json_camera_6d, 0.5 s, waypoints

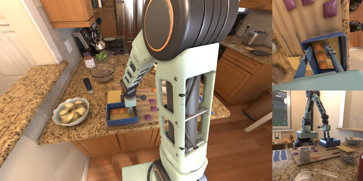R -44 122 711, -4 55 83, 16 83 -54, 47. Base. Camera 1553, 0 -73 -68
{"arm": {"position": [-0.044, 0.122, 0.711], "rotation": [0.986, -0.111, 0.121, 0.159, 0.828, -0.537], "gripper": 0.047}, "base": [0.000, 0.000, 0.000]}

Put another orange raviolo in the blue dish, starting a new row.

{"arm": {"position": [-0.016, 0.085, 0.653], "rotation": [0.985, -0.113, 0.130, 0.167, 0.815, -0.556], "gripper": 0.047}, "base": [0.000, 0.000, 0.000]}
